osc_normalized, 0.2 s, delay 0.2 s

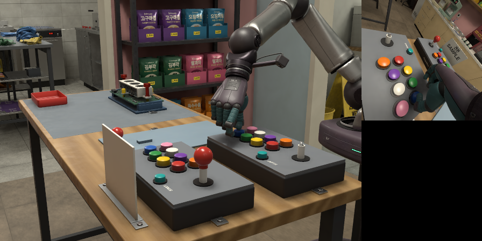R 560 96 55, -1 -1 -100, 73 69 -1, 25, tips 16 21 107, 16 77 107, 6 44 74, -10 40 66, -21 39 60. Camera 1039 921 363, -36 -89 -28, -92 38 -1

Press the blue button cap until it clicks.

[0.203, -0.206, 0.004, 0.004, -0.003, -0.153, 0.27, 0.005, 0.038, -0.010, 0.000, 0.000, 0.000, 0.000, 0.000, 0.000, 0.000, 0.000, 0.000, 0.000, 0.000, 0.000]
